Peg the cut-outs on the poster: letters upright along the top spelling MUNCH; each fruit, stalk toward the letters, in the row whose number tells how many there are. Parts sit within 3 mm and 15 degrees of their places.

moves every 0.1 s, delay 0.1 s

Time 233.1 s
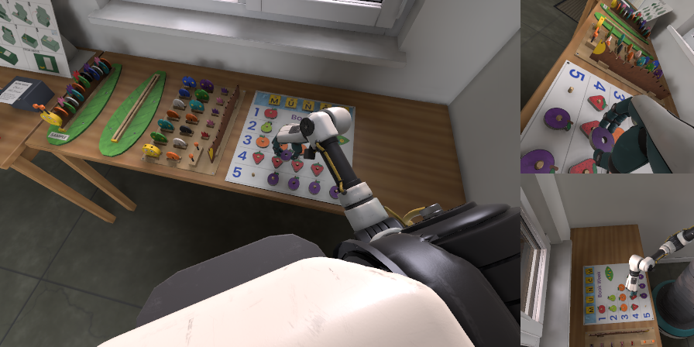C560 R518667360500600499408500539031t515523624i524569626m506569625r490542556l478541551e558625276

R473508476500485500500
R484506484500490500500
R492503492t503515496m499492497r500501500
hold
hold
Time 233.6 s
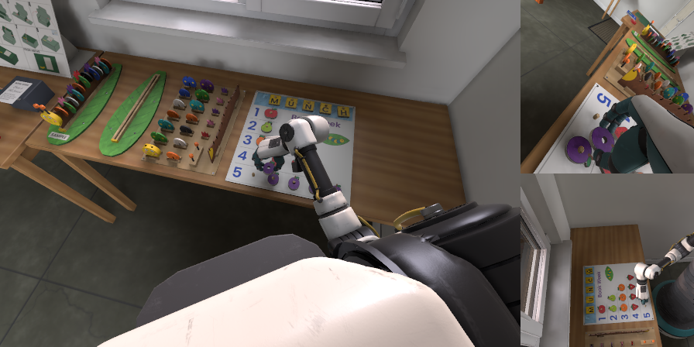C560 R508670352500600500402500520031t516523624i524569626m506569625r490543556l478541551e550627273

hold
Rm500494498
hold
R500500499
R501501499
Rt500516496
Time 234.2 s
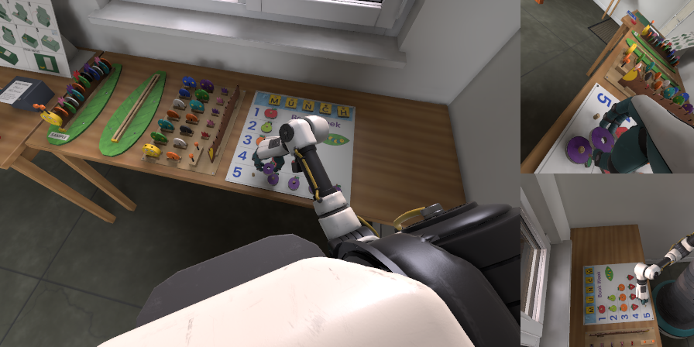C560 R508671352500600499402500521031t516522624i524569626m506569625r490543556l478541551e551627273

R500499500
hold
hold
R492499498
R484500497
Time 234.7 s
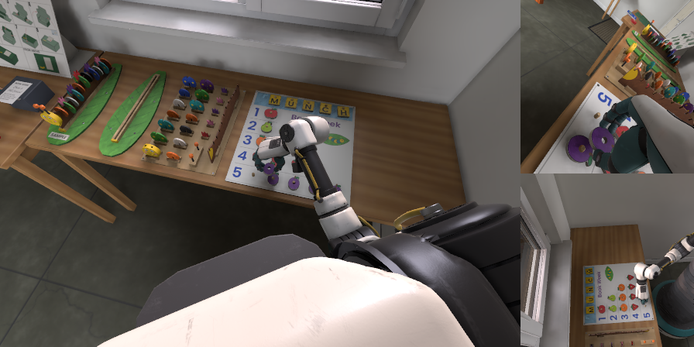C560 R508671352500600499402500521031t515522624i524569626m506569625r490543556l478541551e550627273

R474500496
R471499496
R474500496
R481503496
R489505497
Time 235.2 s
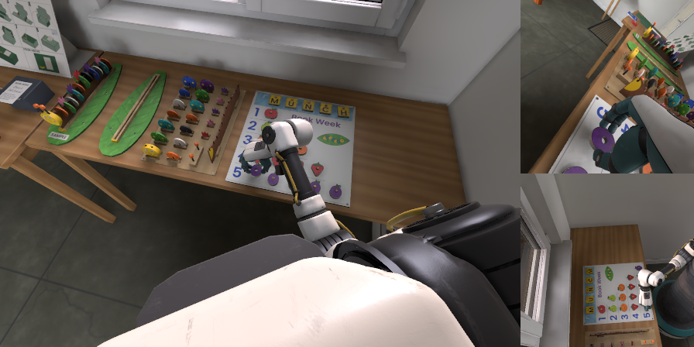C560 R496672350500600499402500521031t515522624i524569626m506569625r490543556l478541551e538628272

R496506499
R499506499
R500507500
R499508499
R499508499t501512498i499493498m500495499
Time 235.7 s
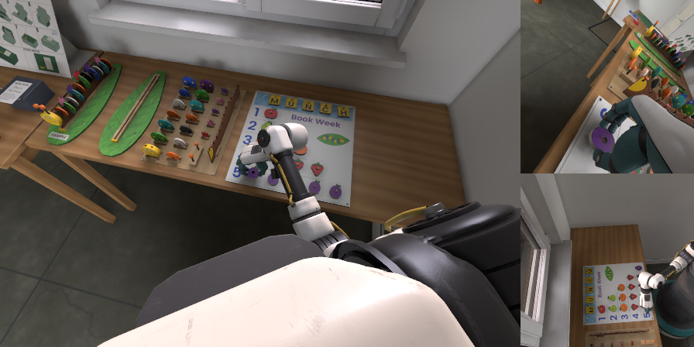C560 R495676350500600499402500521031t515522624i524569626m506569625r490543556l478541551e536628271

R499506499t500504500i499498500m500498500
R500503500t500499500i500501500m500501500
Rt500497500i500503500m500503500
R500500499t500496500i500505500m500505500
Rt500496500i500508500m500505500r500498503l501499504
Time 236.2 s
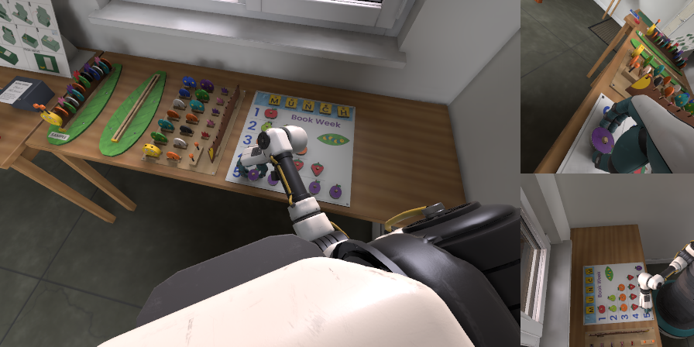C560 R495678350500600500402500521037t515519624i524571626m506572625r490543556l478541551e537628271

Ri500508500r500497504l500499503
Ri499507500m500502500r500500505l501498506
R499495499r500499503l500500503
R499488499r500500502l500500503
R504481500501500499500t500488500i500511499m500512500r500500502l500500502
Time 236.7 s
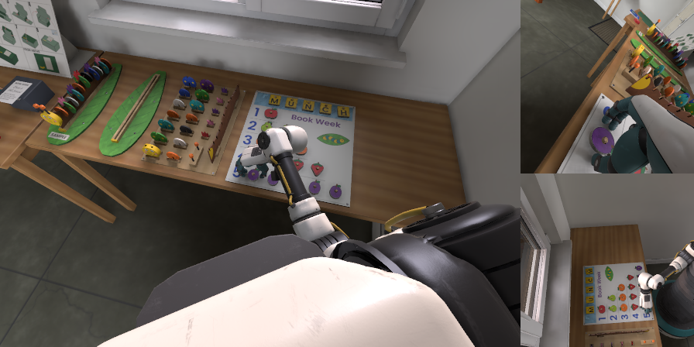C560 R495677350500600499402500521046t515516624i523580626m506576625r490541562l478540557e537628271

R513477500t500476500i500521500m500524500r500500502
R527479500t500474499i500524499m500528500r500500502l501500501
R540482501r500500502l501500501
R550487501r500500502
R554492502l500499501
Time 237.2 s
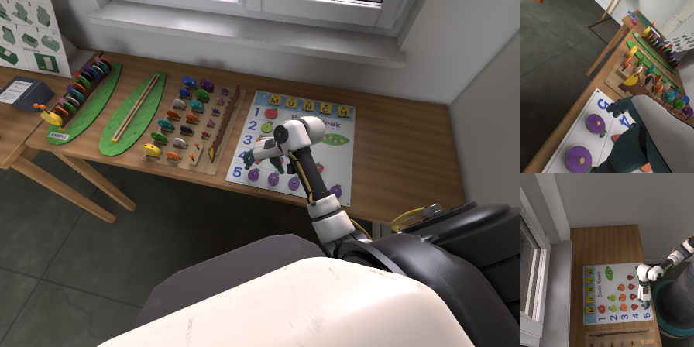C560 R508668350501600500402501521096t515489623i523606624m506606625r490541565l479540559e547628272

R557493502
R557488502
R556482501
R556478501
R553478501
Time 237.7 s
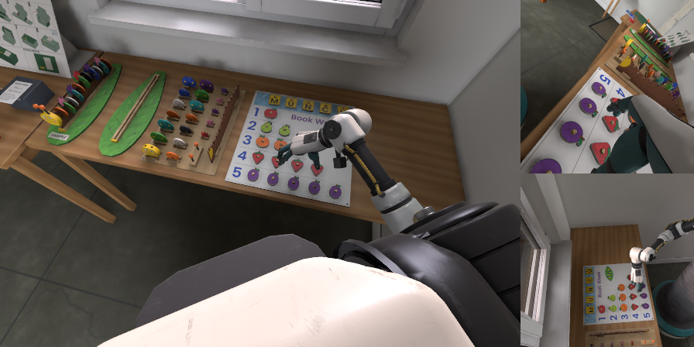C560 R538662351501600500402501520096t515488623i523606624m506607625r490541566l478539560e589612274

R548480502
R540483501
R529487501
R518491501
R508495501
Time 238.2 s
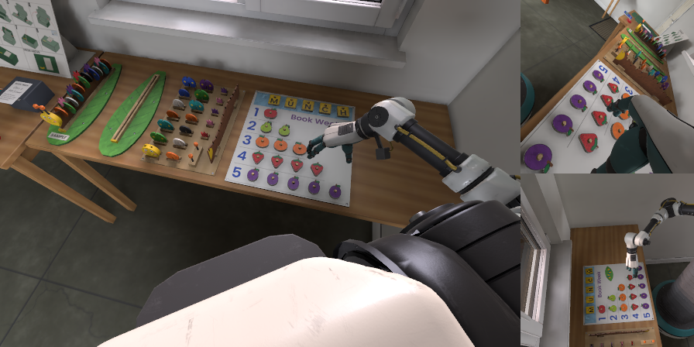C560 R556654352501600500402501521096t515488623i523606624m506607625r490541566l478539560e608588278

R502498500
hold
hold
hold
hold
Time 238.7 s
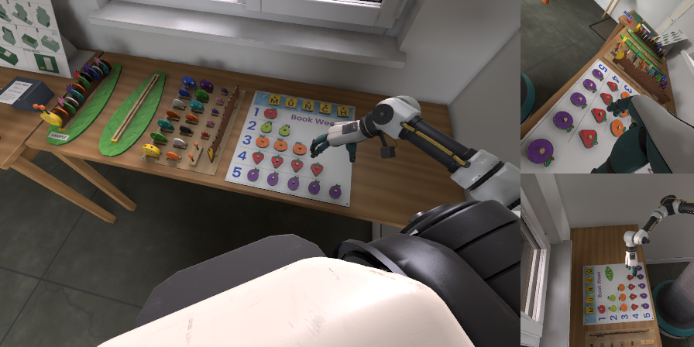C560 R557654352501600500402501521096t515488623i523606624m506607625r490541566l478539560e609587278

hold
hold
hold
hold
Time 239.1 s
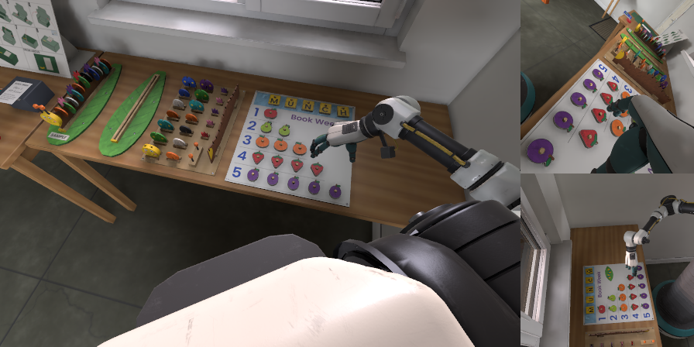C560 R557654352501600500402501521096t515488623i523606624m506607625r490541566l478539560e609587278

hold
hold
hold
hold
hold
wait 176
done
